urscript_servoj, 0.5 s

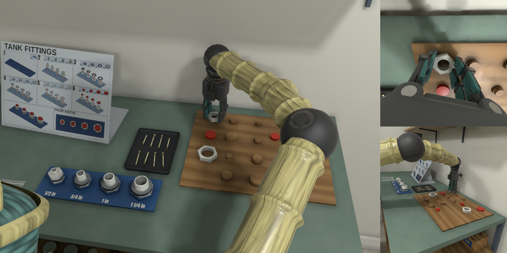R joints 110 27 59 66 -65 -78 51, 947 -202 37, 0 0 -100, -32 -95 0, 42. Torso joints 510. Base. Camera -39 -262 869, 73 11 -67, 14 -99 -1
servoj([1.9154, 0.4625, 1.0280, 1.1532, -1.1260, -1.3633, 0.8837])
rq_move(160)
set_torso([0.510])
set_base([0.000, 0.000, 0.0000])

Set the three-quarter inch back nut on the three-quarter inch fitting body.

servoj([1.9949, 0.4722, 1.0365, 1.2992, -1.1121, -1.3706, 0.9634])
rq_move(171)
set_base([0.000, 0.000, 0.0001])
